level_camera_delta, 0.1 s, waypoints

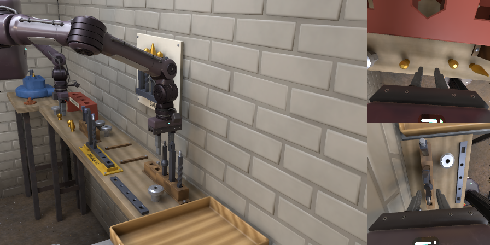R -55 496 1194, -1 100 0, -85 0 -53, 38. L -635 579 1876, -1 100 0, 54 0 -84, 29. Base. Camera 1458, 1 31 95, 100 -3 0

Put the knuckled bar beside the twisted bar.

R500500500500501499462 L500500501500501500500 B500500500
